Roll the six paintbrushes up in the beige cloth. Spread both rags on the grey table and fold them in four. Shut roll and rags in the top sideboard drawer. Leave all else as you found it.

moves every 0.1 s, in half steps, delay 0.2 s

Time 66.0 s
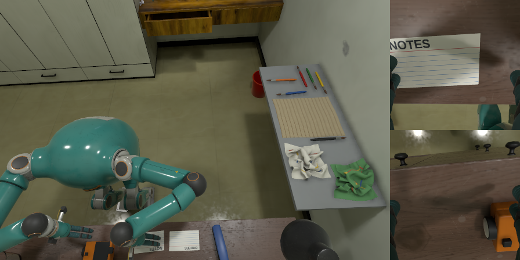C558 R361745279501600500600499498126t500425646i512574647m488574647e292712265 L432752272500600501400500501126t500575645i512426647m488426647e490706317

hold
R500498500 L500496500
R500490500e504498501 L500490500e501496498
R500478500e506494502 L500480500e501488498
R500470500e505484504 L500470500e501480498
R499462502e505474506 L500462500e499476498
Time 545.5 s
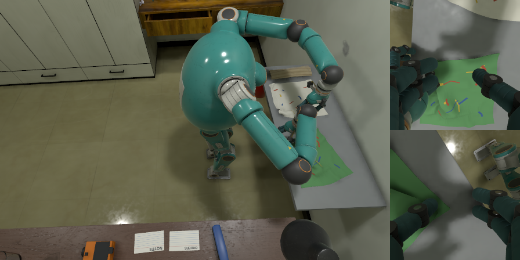C558 R604747387494600503413493549039t500471646i512528647m488528647e577678318 L624715403500600500598500519040t500529645i512472647m488473647e610658477

hold
R501482496500498498500
R503464492500496498500
R506460485500490498500
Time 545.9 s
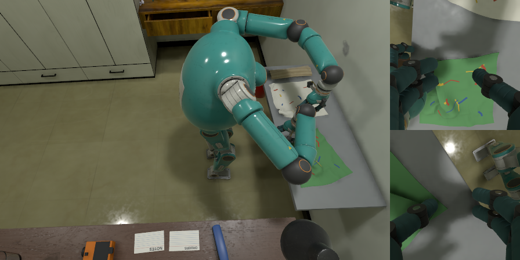C558 R604747388494600504413493548039t500471645i512528647m488528647e577679318 L624715403500600500598500519040t500529645i512472647m488473647e610658477

R506468481500484498500
R507474475500480498500
R508476469500476498500
R510476466500474498500
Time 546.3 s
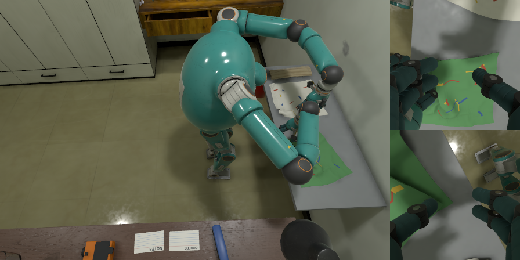C558 R605739384496600503409495540039t500471645i512528647m488528647e575673316 L624715404500600500598500519040t500529645i512472647m488473647e610658477

R510478466500472498500
R509478464499470496500
R507478463499470496500
R509476460500470498500
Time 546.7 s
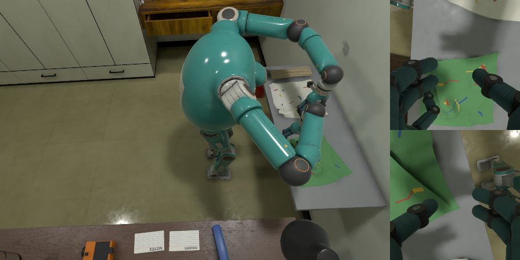C558 R607734377497600502402497521039t500471645i512528647m488528647e571666313 L624715404500600500598500519040t500529645i512472647m488473647e610658477

R509476460500468498500
R509478460499468496500
R511482460500468498500
R511484458500468500500
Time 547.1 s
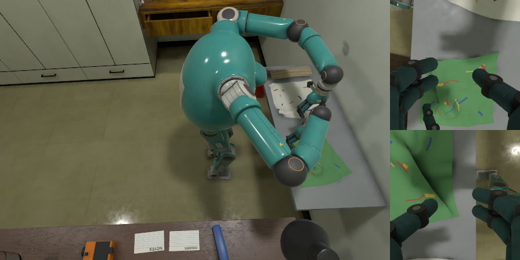C558 R609729368499600501400499497039t500471645i512528647m488528647e564659310 L624715403500600500598500519040t500529645i512472647m488473647e610658477

R511486458500468500500
R511488458500468498500
R513490458500468498500
R513490458500468500500
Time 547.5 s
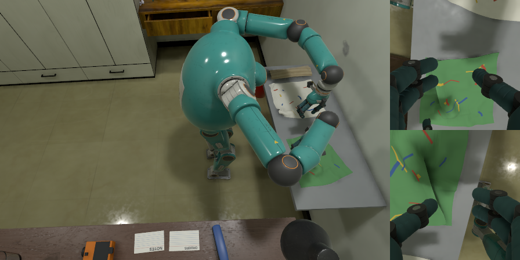C558 R611725359500600501404500473039t500471645i512528647m488528647e558653309 L624715403500600500598500519040t500529645i512472647m488473647e610658477

R511490460500470500500
R511490462500470500500
R511490462500470500500
R509492462500472500500
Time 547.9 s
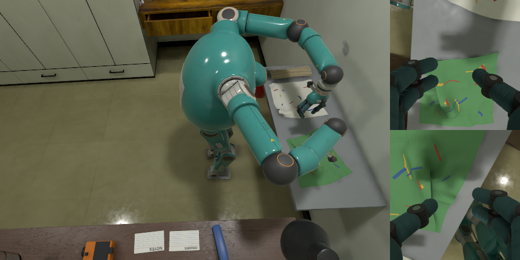C558 R614723350500600501413501451039t500471645i512528647m488528647e554649308 L624715403500600500598500519040t500529645i512472647m488473647e610658477

R509492464500474500500
R510492466498474500500
R508492469500474500500
R508492469500476500500
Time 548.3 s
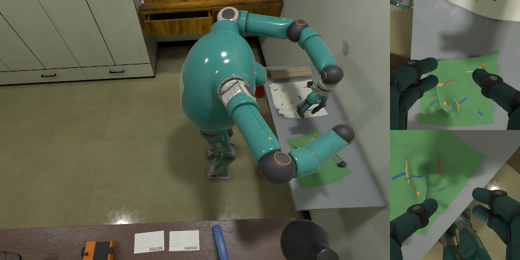C558 R616721342500600501425500434039t500471645i512528647m488528647e551647308 L624715403500600500598500519040t500529645i512472647m488473647e610658477

R508494471500480500500
R506496483500488500500
R501498494
hold
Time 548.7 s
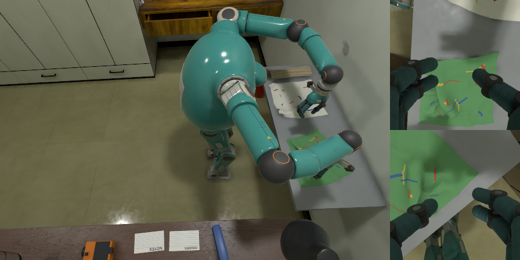C558 R618719336500600501437500423039t500471645i512528647m488528647e550645308 L624715403500600500598500519040t500529645i512472647m488473647e610658477

hold
hold
hold
R507502519500508500500 L496500519500506500500
R515504536500516500500 L493500539500514500500
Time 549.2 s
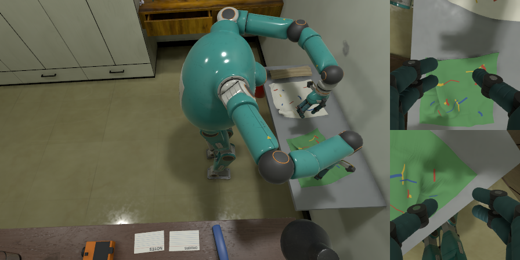C558 R618719336500600500437500422039t500471645i512528647m488528647e550645308 L624715403500600500598500519040t500529645i512472647m488473647e610658477

R520504546498520500500 L493500551500516500500
R521504548498520500500 L491500552500516500500
R521504550500522498500e542524509 L491500552500518500500
R521504550500522498500 L491500554500518502500
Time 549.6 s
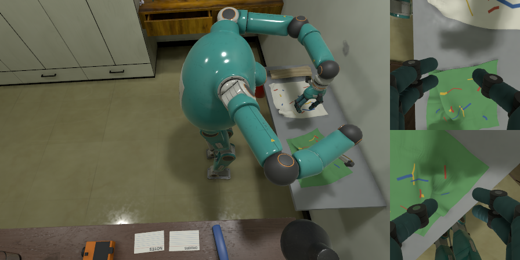C558 R621720343500600500428500430039t500471645i512528647m488528647e554650309 L622715412500600500600500510040t500529645i512472647m488473647e613658485

R523506551500524500500 L490500558500518502500
R524508555500524500500 L490500558500520500500
R524508555498524500500 L490502560500520500500
R522510558498524502500 L490502560500520500500
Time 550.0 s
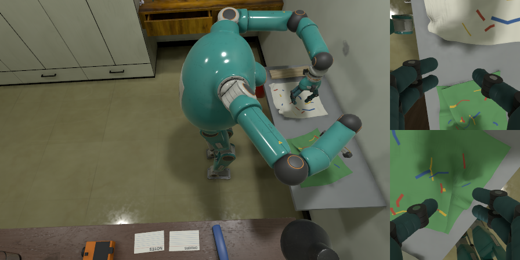C558 R626721355500600500417500444039t500471645i512528647m488528647e564656311 L620715424500600500600500496040t500529645i512472647m488473647e615659497

R524514557499522504500 L488506560500522500500
R524516557499522504500 L490508560500522500500
R524520557499520504500 L490512562500520500500
R522524556499518504500 L490514562500520500500
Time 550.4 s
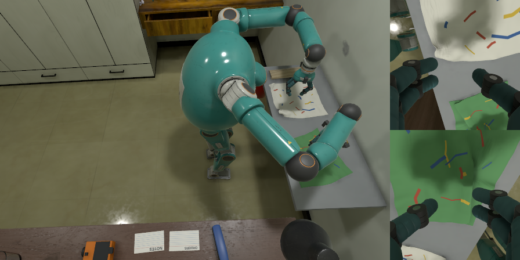C558 R631724367498600499409498459039t500471645i512528647m488528647e576663316 L617716437500600499598500479040t500529645i512472647m488473647e615660511

R522524556499518506500 L490514560502520500500
R522522558499520506500 L490514560502520500500
R524522555499518504500 L490514560500520500500
R521524554499516504500 L490514558500520500500
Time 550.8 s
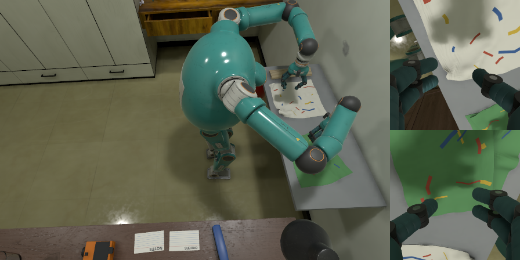C558 R635729380493600499404493473039t500471645i512528647m488528647e587670324 L615718450500600500594500465040t500529645i512472647m488473647e613661524

R519526550499516504500 L489514556500520500500
R516528546499514504500 L489516556500520500500
R513532539499508504500 L489516554502520500500
R510532531498504502500 L489518550502520500500
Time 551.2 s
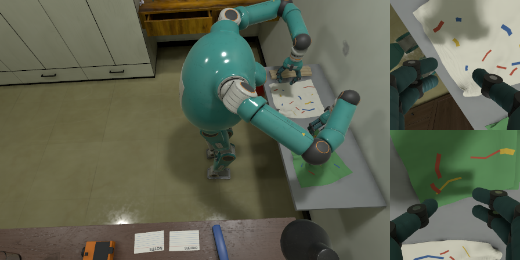C558 R640734391490599499402489486039t500471645i512528647m488528647e596676334 L613721463500600499587500451040t500529645i512472647m488473647e609663537

R507534525500504500500 L488518546500520500500
R505534520 L486518544500518500500
R502530512 L485518542500518500500
R501526506 L487518538500518500500
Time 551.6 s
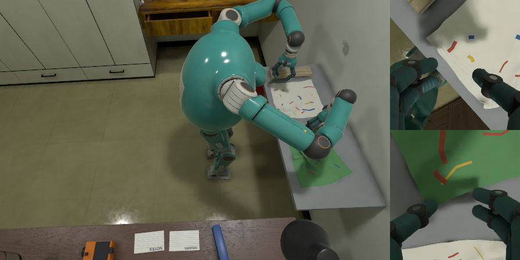C558 R642741398488599498401487490039t500471645i512528647m488528647e601680341 L610725474500600499579500438040t500529645i512472647m488473647e603664548

L491510523
R500504500 L497504506500504500500
hold
hold
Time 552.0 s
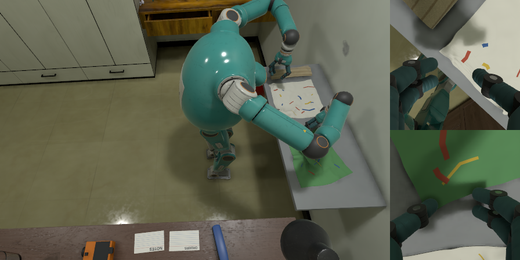C558 R642746399488599498401488490039t500471645i512528647m488528647e601683343 L608728481500600499572500431040t500529645i512472647m488473647e598665555

hold
R500502500
R500504500
R500506500
R500506500
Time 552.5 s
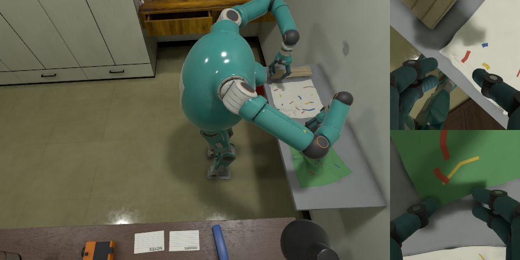C558 R642746399488599498401488490039t500471645i512528647m488528647e601683343 L608728481500600499572500430040t500529645i512472647m488473647e598665555

R498506500
R498504500
hold
Rt500500501
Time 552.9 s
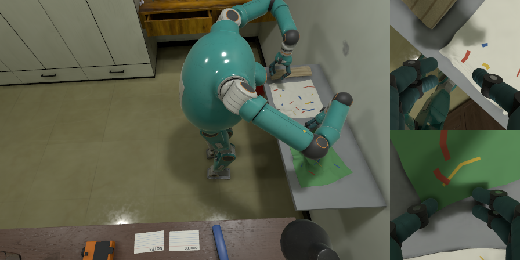C558 R642747399488599499401488490039t500471645i512528647m488528647e601684343 L608728481500600499572500430040t500529645i512472647m488473647e598665555

hold
Rt500499501
R500504498
R506504497
R513504494
R519504491
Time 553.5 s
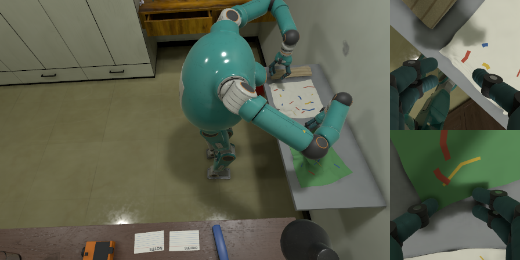C558 R642747399488599499401488490039t500471646i512528647m488528647e601684343 L608728481500600499572500430040t500529645i512472647m488473647e598665555

R523504491
R523506491t500497501
R523506491t500496501
R525506489t500495501
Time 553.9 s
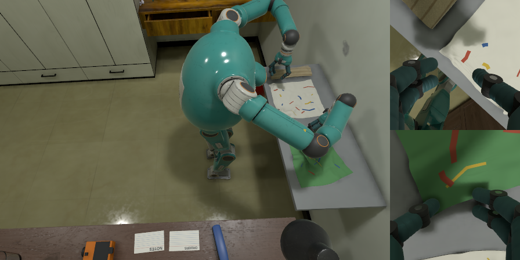C558 R646747398488599499401488489037t500473645i512528647m488528647e602683344 L608728481500600499572500430040t500529645i512472647m488473647e598665555

R526506486t500494501
R524506487t500493501
R524506487t500492502
R524508485
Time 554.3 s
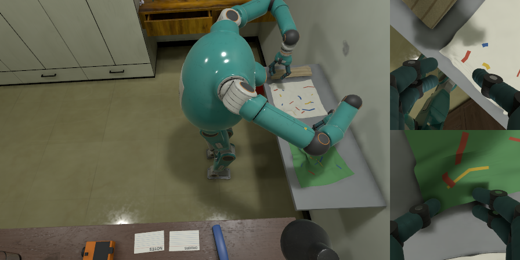C558 R652747395488599499401488489036t500474645i512528647m488528647e603683346 L608728481500600499572500430040t500529645i512472647m488473647e598665555

R524508483t500492502
R522508481498500502500t500492502
R520508481t500491502
R520508481
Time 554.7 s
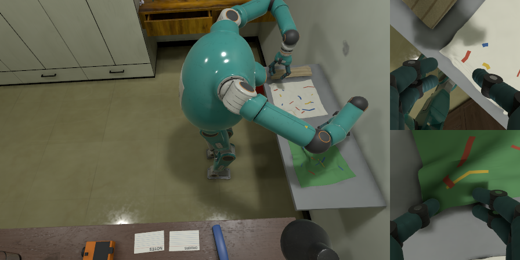C558 R657747393488599499401488489038t500473645i512528647m488528647e604682348 L608728481500600499572500430040t500529645i512472647m488473647e598665555

R520508481
R518506483t500491502
R516506486
R511508488t500492501
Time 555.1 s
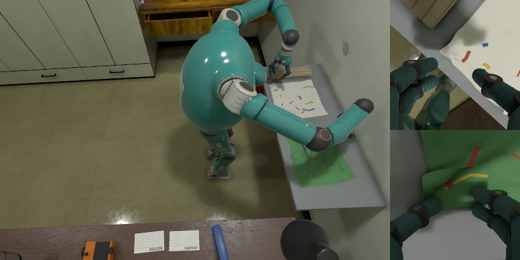C558 R661747390488599499401488489039t500472645i512528647m488528647e605682349 L608728481500600499572500430040t500529645i512472647m488473647e598665555

R503508494
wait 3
Rt500494501
R500506502
R499506506t500495501
R500506512
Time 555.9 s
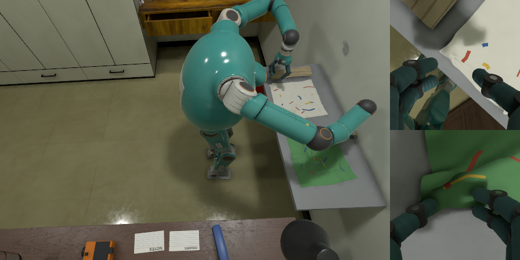C558 R662747388488599498401488489041t500470645i512528647m488528647e606681350 L608728481500600499572500430040t500529645i512472647m488473647e598665555

R498506514
R498506516t500497501
R496506517
R496506515502500502500t500498501
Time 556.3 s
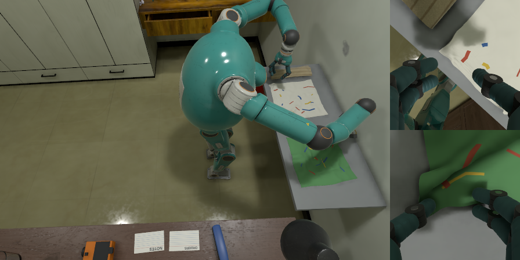C558 R662747390488599498401488490042t500468645i512528647m488528647e606681351 L608728480500600499572500430040t500529645i512472647m488473647e598665555

R498506514t500499501
Rt500500501
Rt500500501
Rt500500501
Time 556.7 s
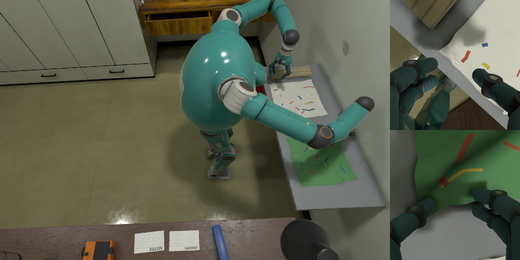C558 R662747393489599499401489490042t500468646i512528647m488528647e607682352 L608728481500600499572500430040t500529645i512472647m488473647e598665555

Rt500501501
R500498500500500500500t500501500
R498486502500500502500
R496472503499500504500
R493460507500498502500t500501499
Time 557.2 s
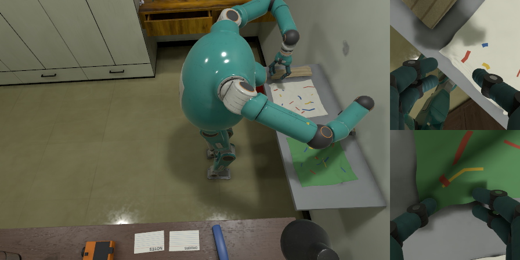C558 R662746393489599499401489490041t500470647i512528647m488528647e607682352 L608728481500600499572500430040t500529645i512472647m488473647e598665555

R487458512500496498500
R484456514501496494500
R482454517501494494500
R480454519501494494500
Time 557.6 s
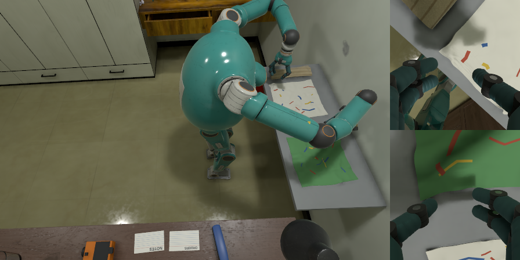C558 R660738395489599499401489488040t500471646i512528647m488528647e607678351 L608728481500600499572500430040t500529645i512472647m488473647e598665555

R479454521501494492500
R475458524501492492500
R471462524501492494500
R467468525501490496500 L500500500
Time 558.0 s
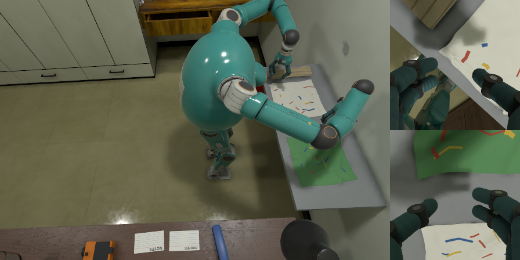C558 R656727400496600499401496483040t500471645i512528647m488528647e606674347 L608728481500600499572500430040t500529645i512472647m488473647e598665555

R463476527502490498500
R460482530500490500500
R460486530500488502500
R459490528500488502500
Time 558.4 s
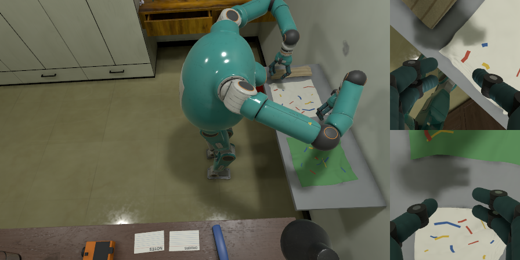C558 R648721405499600500403499476040t500471645i512528647m488528647e605671345 L608728481500600499572500430040t500529645i512472647m488473647e598665555

R461490525500488502500
R465490525500490500500
R469490522500490500500
R480496513
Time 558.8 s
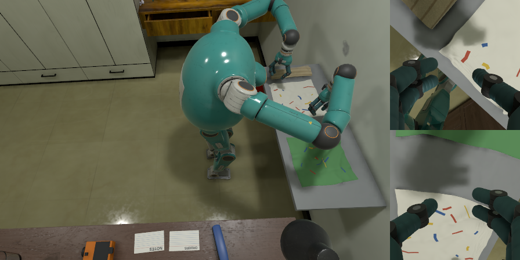C558 R639718411499600499405499468040t500471645i512528647m488528647e606670346 L608728481500600499572500430040t500529645i512472647m488473647e598665555

hold
R500500500
hold
R498502502
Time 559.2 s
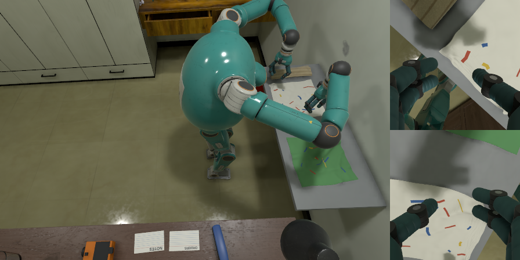C558 R636717414499600499407499464040t500471645i512528647m488528647e606670347 L608728481500600499572500430040t500529645i512472647m488473647e598665555

R487510508500494500500 L498506500
R476518515500488500500 L496510503502500500500
R468522518500484502500 L496512503
R462524521500482502500 L496512503
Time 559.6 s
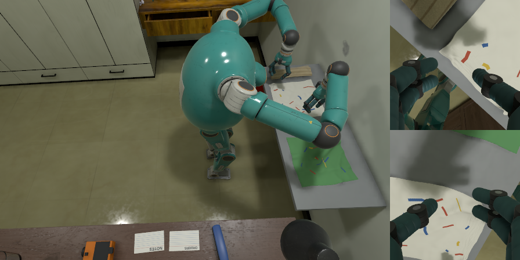C558 R634719415499600499408499462040t500471645i512528647m488528647e606671347 L608729481500600500572500430040t500529645i512472647m488473647e598666555

R460528521500482500500 L496514503
R460528521500482500500 L496516503
R459528524500480502500 L496516503502500502500
R459528524500480502500 L496516503
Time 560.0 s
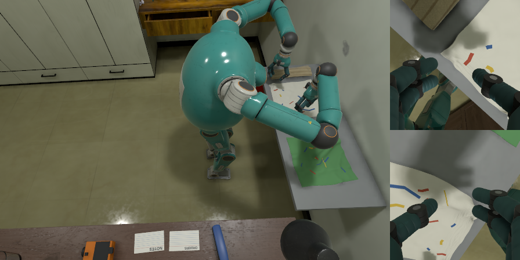C558 R626724420499600499414498450040t500471645i512528647m488528647e606674348 L607732481500600500572500430040t500529645i512472647m488473647e597667555

R460532521500480500500 L496518503
R462536521500482500500 L496522501
R468538518500484500500 L498528500
R474542516500486502500 L500532500
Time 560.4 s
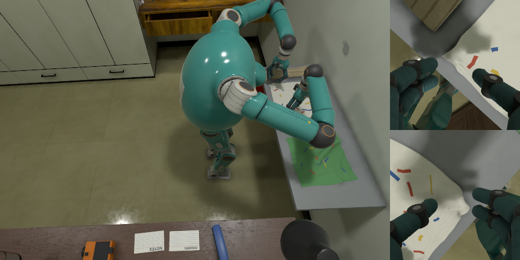C558 R617731425498600499422498437040t500471645i512528647m488528647e607678351 L606736482499600501572502430040t500529645i512472647m488473647e597669555

R482544513500488502500 L500534500
R487544510500492500500 L500536500
R491542505500494500500 L500536500
R494540503 L500532500
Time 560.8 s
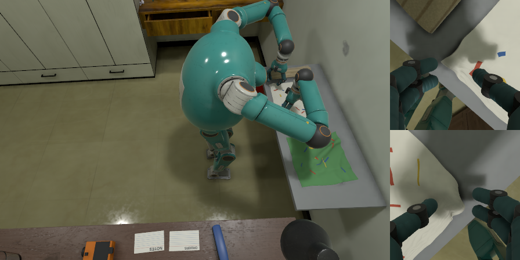C558 R612740428498600498429497430040t500471645i512528647m488528647e607684354 L606743482499600501572502430040t500529645i512472647m488473647e597674555

R498524502 L500520500
hold
hold
hold
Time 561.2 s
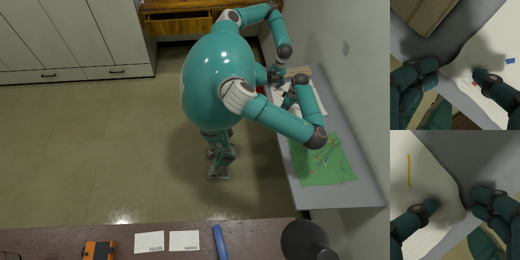C558 R611747429498600498430497428040t500471645i512528647m488528647e606688355 L606748482499600501572502430040t500529645i512472647m488473647e596678555

R500502500 L502502500
R500504500 L502504500
R500506500 L500506500
R500506500 L500506500
R498506500 L500506500
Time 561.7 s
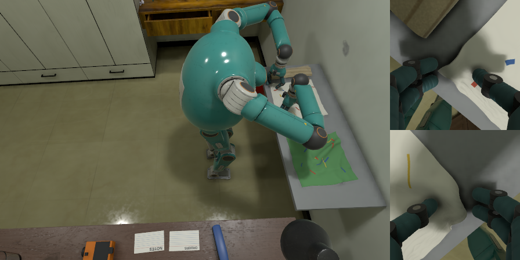C558 R611747429498600498430497428040t500471645i512528647m488528647e606689355 L606749482499600501572502430040t500529645i512472647m488473647e596678555

R498508500 L498508500
hold
R500508498
hold
Rt500499501 Lm500499500
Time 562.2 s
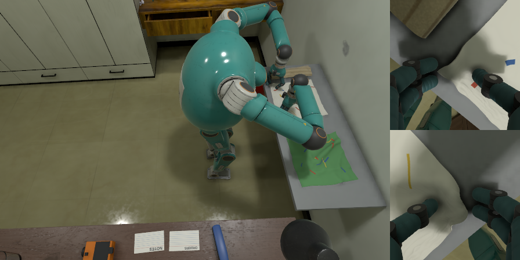C558 R611748429498600499430498428039t500472645i512528647m488528647e606689355 L606749482499600501572501430040t500529645i512472646m488472647e596678555

hold
Lt500500501
Rt500498501
R498506498t500504501i500495500m500494500 L498506500t500496500i500505500m500505500
Lt500495500m500505500
Ri500495500m500494500 L498506502
Rt500505500i500495500m500494500 L498504502t500495500i500505500m500505500
R498506498t500505500i500495500m500494500 Lt500496500i500504500m500505500
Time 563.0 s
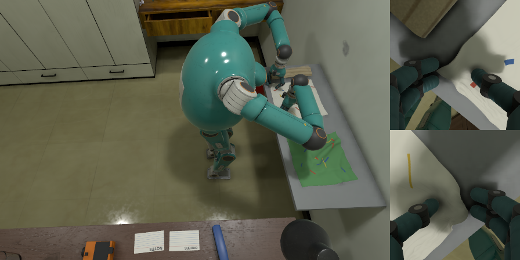C558 R611748429499600499430499428034t500473646i512525647m488524647e606689355 L606749482500600501572501430035t500527645i512475646m488475646e596678555

Rt500505500i500495500m500494500 Lt500496500i500504500m500505500
Rt500505500i500495500m500494500 Lt500496500i500504500m500505500
Rt500505500i500495500m500494500 L498506502t500496500i500504500m500505500
Rt500501500i500495500m500494500 Lt500495500i500504500m500505500
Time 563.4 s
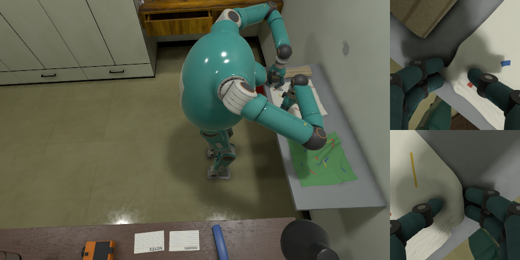C558 R611748429499600499430498428024t500477646i512519647m488518647e606689355 L606749482500600501572501430026t500523645i512479646m488480646e596678555

Ri500495500m500494500 Lt500501500i500504500m500505500
Ri500495500m500494500 L498508502t500501500i500504500m500505500
Ri500495500m500494500 Li500504500m500505500
R499508496i500495500m500494499 Li500504500m500505500
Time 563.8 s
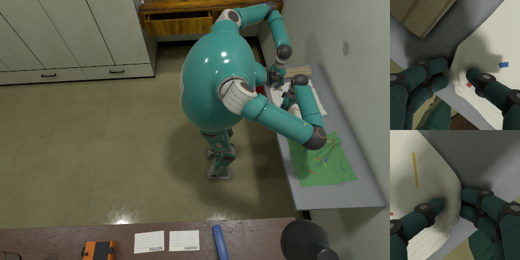C558 R611748429498600499430498428016t500478646i512514647m488511647e606689355 L606749482500600501572500430020t500522646i512484646m488486647e596678555

Ri500495500m500494499 Li500504500m500505500
Ri500495500m500494500 L498506502i500504500m500505500
Ri500495500m500496500 Li500504500m500505500
Ri500494500 Li500505500m500505500
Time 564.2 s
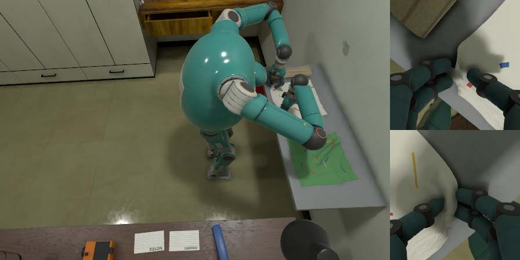C558 R611748429498600499430498428010t500478645i512508647m488504647e606689355 L606749482500600501572501430016t500523645i512488646m488491647e596678555

R500506498498500500500i500499499 Li500505500m500505500
Rt500509498i500494497m500493497 L498508502i500505500m500505500
Rt500517494i500489494m500487494 Li500505500
R499508496t500522491i500486492m500484491 Li500505500
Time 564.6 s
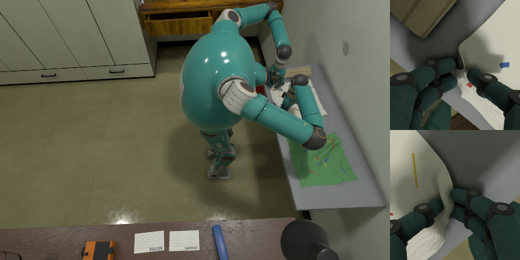C558 R611748429499600499431498428006t500478645i512503647m488501647e606689355 L606749482500600501572501430011t500523645i512493646m488497647e596678555

Ri500488494 L500506502t500497499i500502499m500503499
Lt500488496i500507496m500508496
R499506496 Lt500480493i500512493m500514492
L498506502t500480492i500512493m500514492
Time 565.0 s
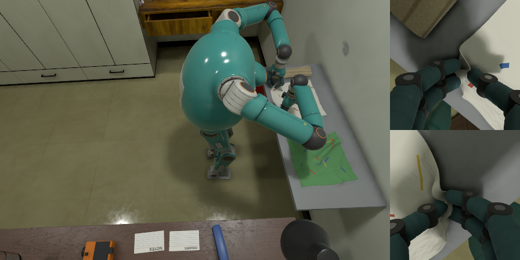C558 R611748429499600499431499428000t500484644i512497643m488497645e606689355 L606749482500600501572501430006t500523645i512498646m488500646e596678555

R499508496 L498506502i500511494m500512493
Lt500483493
L498508502
hold
